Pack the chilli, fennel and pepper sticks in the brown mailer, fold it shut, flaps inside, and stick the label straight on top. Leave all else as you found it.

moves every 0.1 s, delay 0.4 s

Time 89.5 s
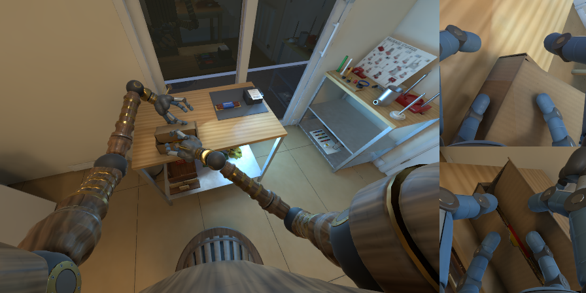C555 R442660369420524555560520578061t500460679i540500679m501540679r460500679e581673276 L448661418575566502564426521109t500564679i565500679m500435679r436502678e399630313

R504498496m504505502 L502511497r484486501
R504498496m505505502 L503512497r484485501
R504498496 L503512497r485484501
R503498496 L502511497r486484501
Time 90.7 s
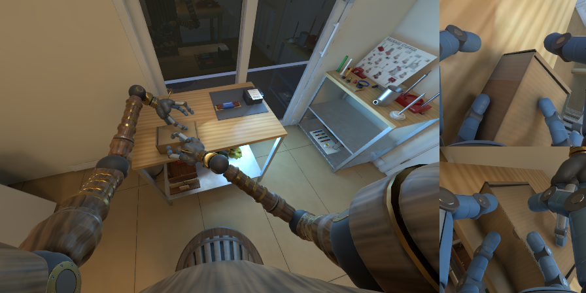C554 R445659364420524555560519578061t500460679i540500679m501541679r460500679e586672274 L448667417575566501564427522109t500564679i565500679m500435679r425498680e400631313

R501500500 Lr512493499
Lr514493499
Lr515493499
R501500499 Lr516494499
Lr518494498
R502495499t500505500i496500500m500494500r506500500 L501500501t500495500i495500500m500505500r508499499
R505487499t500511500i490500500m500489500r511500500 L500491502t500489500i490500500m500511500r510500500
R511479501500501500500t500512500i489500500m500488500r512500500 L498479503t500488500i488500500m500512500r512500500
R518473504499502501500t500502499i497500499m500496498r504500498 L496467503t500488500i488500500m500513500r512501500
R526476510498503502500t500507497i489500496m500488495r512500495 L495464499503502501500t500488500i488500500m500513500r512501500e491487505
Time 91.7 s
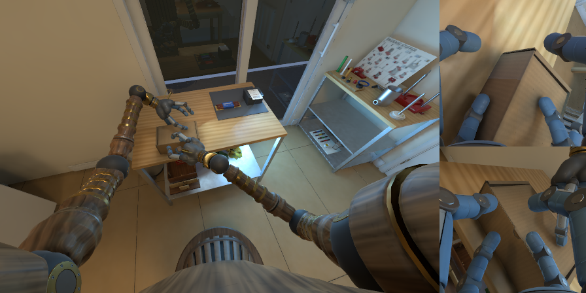C554 R445659365420524555560519578061t500460679i540500679m500540679r460500679e586672274 L448667417575566500565427521109t500564679i565500679m500436679r428499679e400631313

R535487519498505503500t500502500i496500500m500497500r502500500 L495469492506505502500t500488500i488500500m500513500r512501500e489492501
R540496526497506504500t500504499i495500499m500495499r505500499 L494475487509508504500t500488500i488500500m500513500r512500500
R542499528496507505500t500508497i489500495m500489495r511500495e521493499 L495479483511510505500t500490500i488500500m500511500r512500500
R541499528496508505500t500499500i501500500m500501500r499500500e518493498 L494481481512511505500t500495500i495500500m500506500r512500500
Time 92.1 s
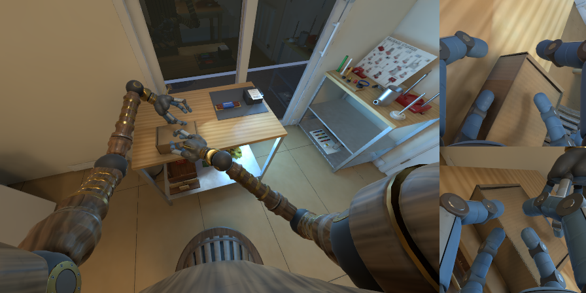C555 R449651365421524556561520577039t500471679i530500678m500529679r471500679e588671274 L447659418574567502565427520084t500551679i553500679m500448679r442499679e399630313

R541498528496508504500t500502500i496500499m500497499r503500499e515494497 L494482479512511505500t500497500i495500500m500504499r511500500
R542498528496507504500t500496502i506500503m500506503r494500503e513495498 L493481479512511506500t500497499i495500499m500506498r503500499
R542499528496507504500t500502500i498500500m500498500r502500500e512496498 L494481479512512506500t500499500i498500500m500501500r502500500e482496492
R541499528497508504500t500497502i505500503m500506503r494500503e510496499 L494482480512512506500i499500500r502500500e476491491
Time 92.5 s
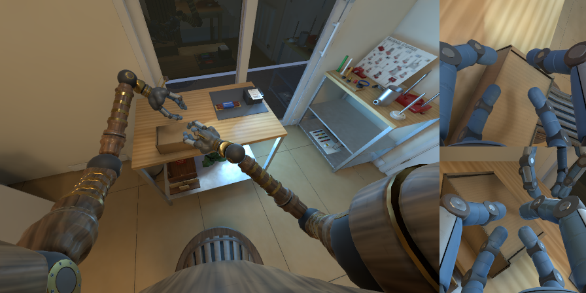C555 R466647376425523562566527570026t500476677i523500676m500521676r479500676e596669274 L444648413571571503571429504053t500536679i538500679m500463679r456500679e394629311

R541498528497508504500 L493482480512512505500e474490490
R541498528496507504500 L493481480512512505500e475489489
R541498528496507504500 L493481480512511505500r501500500e475487489
R541499528496508504500 L494483481510510505500e475486489
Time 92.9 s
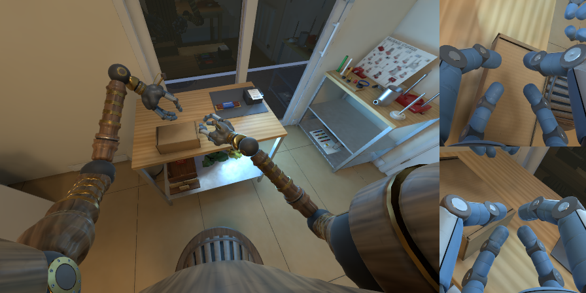C555 R484647390430523568571536560027t500476677i523500677m500522677r478500677e603666273 L441640404564576506575438478044t500532678i533500679m500469678r464500679e388631306

R541502528496508504500 L495486484508509504500e477485491
R541504528497508504500 L496491490505506503500e484487495
R541507528497508504500 L499495496502503501500e493493498
R541509528496508504500 L501499498
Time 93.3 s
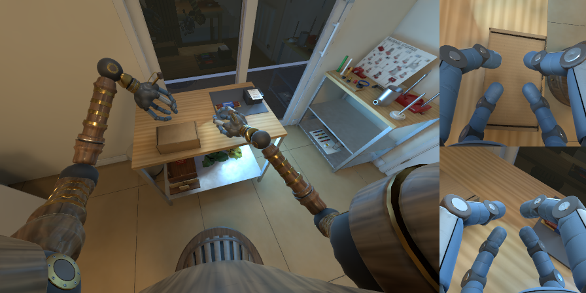C555 R502647403437523574575544550033t500473679i526500679m500527679r474500679e609664274 L438632396558580511575452454046t500533679i533500679m500467679r467500679e376627300

R540510527496507504500 L500499499
R540509527497507504500e505495508
R540509527497508504500e505494510
R540509527496508504500e505494512
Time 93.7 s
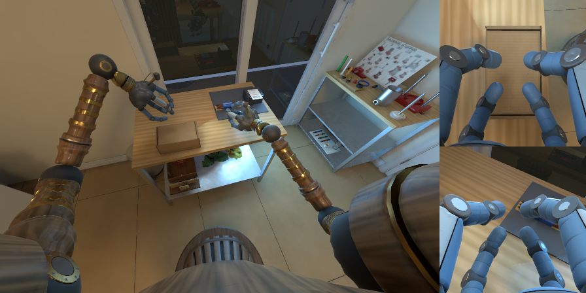C554 R521649416444524580577551538034t500473679i526500679m500527679r473500679e612662275 L436628392555582513572460443046t500533679i533500679m500467679r467500679e369622297

R540509527496508504500e505493513
R540509527496508504500
R540509527497507503500
R540509527497507503500e506489517
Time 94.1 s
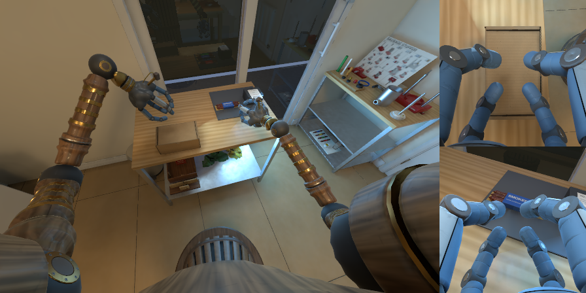C555 R538653429451525584576559527034t500473679i526500679m500527679r473500679e615659278 L436628392556582512572460443046t500533679i533500679m500467679r467500679e369622297

R540509527496508504500e505489518
R536508525496507504500e503490518
R529506519497506503500e502491515
R519503512499504501500
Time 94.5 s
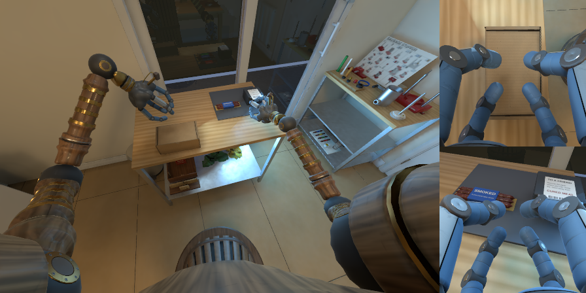C555 R557658442459528587575564515034t500473679i526500679m500527679r473500679e618655283 L436628392556582512572460443046t500533679i533500679m500467679r467500679e369622297

R508501504
R501499500500501500500
hold
hold
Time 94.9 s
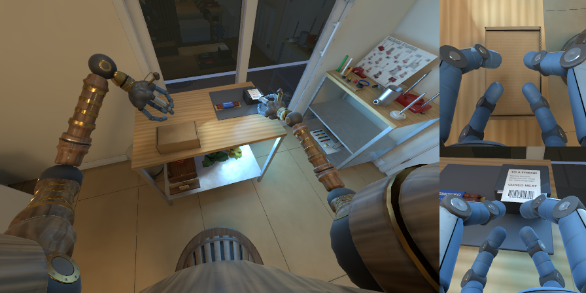C555 R572662454466530589572569504034t500473679i526500679m500527679r473500679e621650290 L436628392556582512572460443046t500533679i533500679m500467679r467500679e369622296

hold
hold
R498499499 L499500499
hold
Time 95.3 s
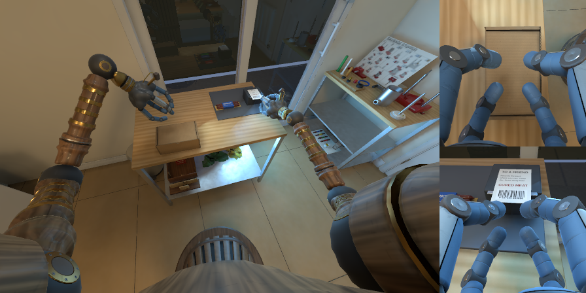C555 R575662455467531589572570502034t500473679i526500679m500527679r473500679e621650290 L436628391556582512572460443046t500533679i533500679m500467679r467500679e369622297

hold
L499499499
R500499498
R500499499
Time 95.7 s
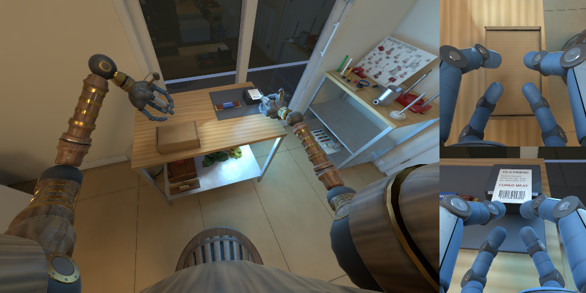C555 R574662455467531589572570502034t500473679i526500679m500527679r473500679e620650290 L436629392556582512572460443046t500533679i533500679m500467679r467500679e369622296

R496504507 L500499498
R492510517
R490513524
R489514526500499500500e495485531
R491509523e496484529
R493502519e494487524
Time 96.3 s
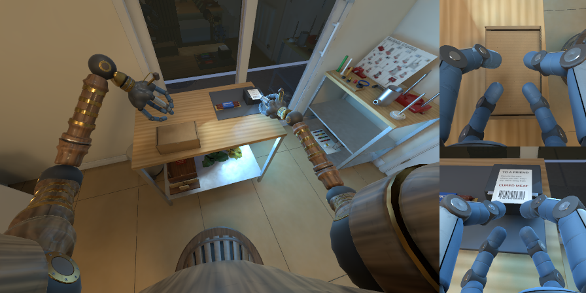C555 R574663457467531589572570502034t500473679i526500679m500527679r473500679e620650292 L436628392556582512572460443046t500533679i533500679m500467679r467500679e369622297

R493498515e493490521
R495498513e494491518
R497499507e495494512
Re497497506
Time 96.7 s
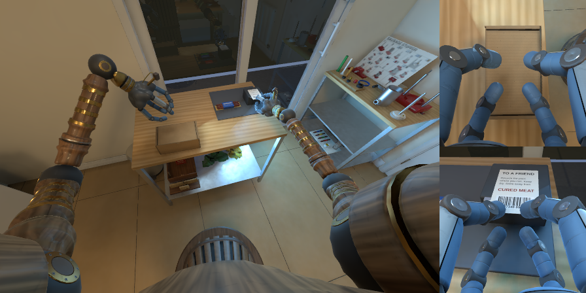C555 R569669468466531589572570503034t500473679i526500679m500527679r473500679e617645303 L436629391556582512572460443046t500533679i533500679m500467679r467500679e369622296

hold
hold
Rt500503500i498500500m500498500r502500500
R500499499t500505500i495500500m500495500r505500500
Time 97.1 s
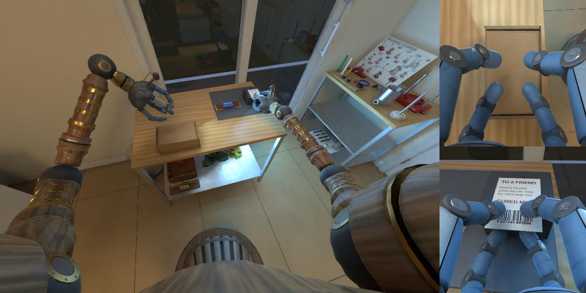C555 R567669474466531589572570503034t500473679i526500679m500527679r473500679e616641309 L436628391556582512572460443046t500533679i533500679m500467679r467500679e369622296

Rt500506500
Rt500506500i495500500m500495500r505500500
Rt500506500i495500500m500495500r505500500
Rt500506500i495500500m500495500r505500500
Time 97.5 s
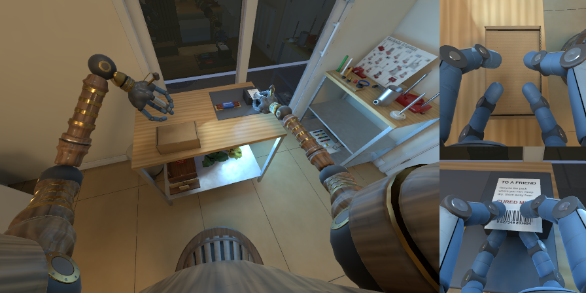C555 R567669473466531589572570503031t500475679i526500679m500526679r474500679e615642309 L436628391556582512572460443046t500533679i533500679m500467679r467500679e369622296

Rt500506500i494500500m500495500r506500500
Rt500506500i494500500m500494500r506500500
Rt500506500i494500500m500494500r506500500
Rt500506499i494500499m500494499r506500499
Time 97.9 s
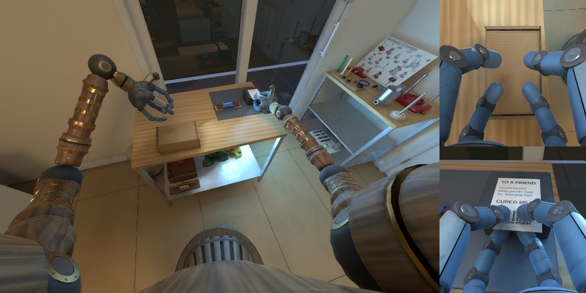C555 R567669474466531589572570503018t500483679i520500679m500520679r480500679e615641309 L436629391556582512572460443046t500533679i533500679m500467679r467500679e369622296

Rt500501499i493500499m500496499r501499499
Rt500504498i496500498r504499498
Rt500507496i492500495m500492495r509499495
Rt500511494i487500491m500487492r514499492
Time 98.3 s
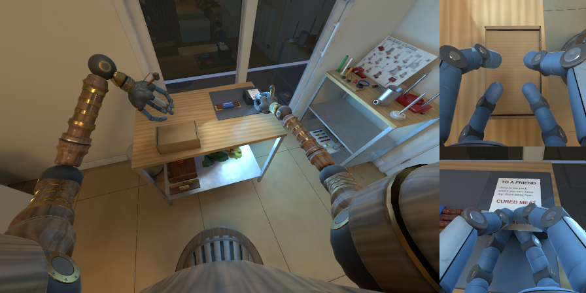C555 R567669473466531589572570503006t500489680i514500680m500514680r486501680e615641309 L436628391556582512572460443046t500533679i533500679m500467679r467500679e369622296

Rt500512493i485500490m500485491r516499491
R500495498i485500491
R501489496t500511494m501487493
R501477494r513499493
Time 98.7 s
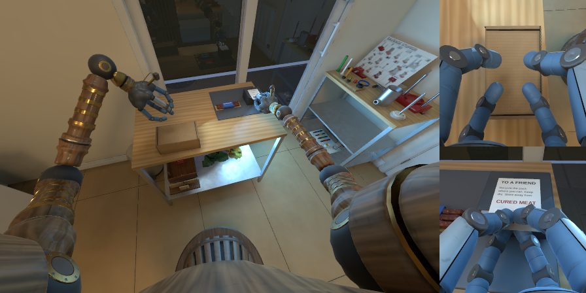C555 R567669474466531589572570503003t500490680i512500680m500513679r487501679e615641309 L436629391556582512572460443046t500533679i533500679m500467679r467500679e369622296

R501465491t500509495i488499493m500489494r511499494e506498498
R496462489500498500500t500508496i490499495m500491496r509499496e511492500
R489464486500495499500i489499494m500490495r509499495e513488501
R477474481499490499500t500510495i488500493m500489494r511499494e517483502
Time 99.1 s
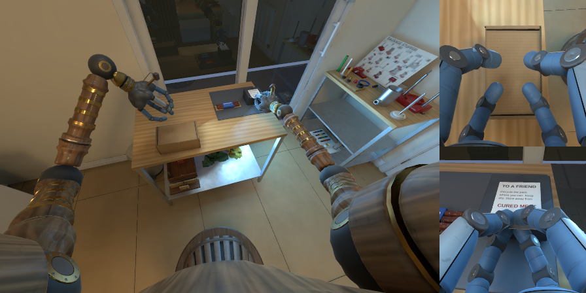C555 R567666473467531589572569503001t500491679i511501679m500512679r489501678e616642308 L436629391556582512572460443046t500533679i533500679m500467679r467500679e369622296

R465485477499485499500t500511494i486500492m500488493r512499493e520479504
R460491474499482499500m500487492r513499492
R458493473499481499500
R458493473499481499500
